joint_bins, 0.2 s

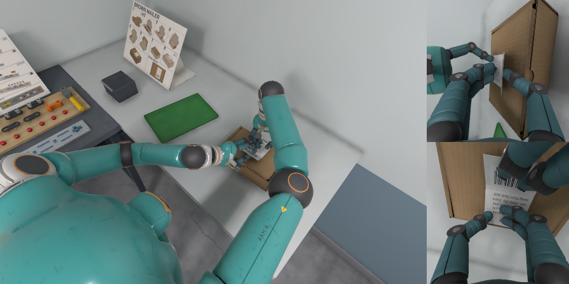R joints 96 27 -66 49 80 -98 -57, 601 -102 90, 0 -10 -99, -13 99 -10, 12, tips 0 -17 146, 12 11 144, -12 13 145. L joints 55 18 -46 112 7 -76 57, 526 -83 108, 78 -41 -47, -50 4 -87, 13, tips 0 16 146, 12 -13 147, -12 -14 147. Torso joints 476. Base. Camera 80 -233 759, 50 34 -80, 58 -81 2

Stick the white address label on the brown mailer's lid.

128 128 128 128 128 128 128 46 128 128 128 128 130 128 128 129 128 128 128 128 128 128 128 128 27 128 129 127 128 128 128 128 127 128 128 128 128 128
